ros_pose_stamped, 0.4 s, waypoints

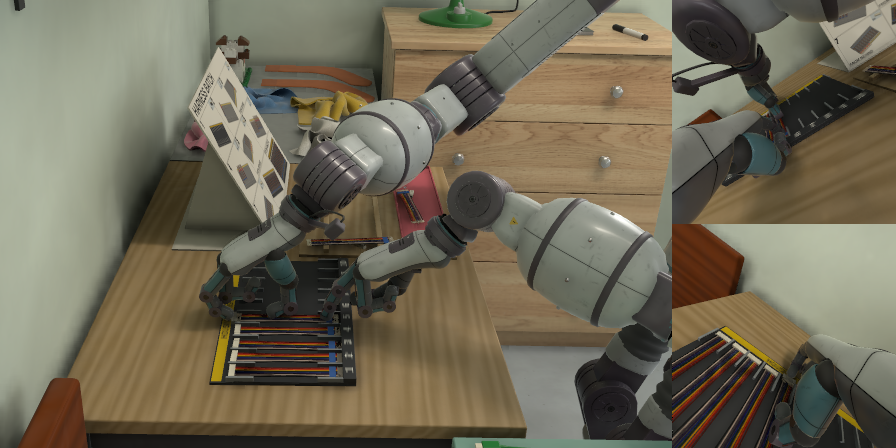R 704 107 6, 1 0 -100, 99 10 1, 28, tips 24 26 133, 24 95 136, 9 54 92. L 509 126 11, 7 -1 -100, -100 -3 -7, 0, tips 44 -96 117, 41 -138 149, 7 -50 81. Base. Camera 594 1237 697, -1 -91 -42, -100 0 3
right_pose: {position: {x: 0.7045, y: 0.1069, z: 0.0059}, orientation: {x: 0.671, y: 0.742, z: 0.003, w: 0.001}}
right_gripper: {position: 0.0281}
right_thumb: {thumb_x: 0.0237, thumb_y: 0.0263, thumb_z: 0.1327}
right_index: {index_x: 0.0241, index_y: 0.0954, index_z: 0.1358}
right_middle: {middle_x: 0.0087, middle_y: 0.0542, middle_z: 0.0924}
left_pose: {position: {x: 0.5095, y: 0.1258, z: 0.0114}, orientation: {x: -0.717, y: 0.696, z: -0.029, w: 0.023}}
left_gripper: {position: 0.0000}
left_thumb: {thumb_x: 0.0439, thumb_y: -0.0959, thumb_z: 0.1169}
left_index: {index_x: 0.0408, index_y: -0.1383, index_z: 0.1487}
left_middle: {middle_x: 0.0072, middle_y: -0.0497, middle_z: 0.0805}
base: {forward: 0.0000, left: 0.0000, turn_left: 0.000}

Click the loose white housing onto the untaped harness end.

right_pose: {position: {x: 0.7127, y: 0.1071, z: 0.0049}, orientation: {x: 0.670, y: 0.741, z: -0.023, w: -0.023}}
right_gripper: {position: 0.0276}
right_thumb: {thumb_x: 0.0247, thumb_y: 0.0233, thumb_z: 0.1337}
right_index: {index_x: 0.0251, index_y: 0.0884, index_z: 0.1338}
right_middle: {middle_x: 0.0087, middle_y: 0.0539, middle_z: 0.0924}
left_pose: {position: {x: 0.5068, y: 0.1263, z: 0.0049}, orientation: {x: -0.714, y: 0.700, z: 0.010, w: -0.001}}
left_thumb: {thumb_x: 0.0438, thumb_y: -0.0960, thumb_z: 0.1168}
left_index: {index_x: 0.0378, index_y: -0.1056, index_z: 0.1561}
left_middle: {middle_x: 0.0073, middle_y: -0.0498, middle_z: 0.0804}
base: {forward: -0.0001, left: 0.0000, turn_left: 0.000}
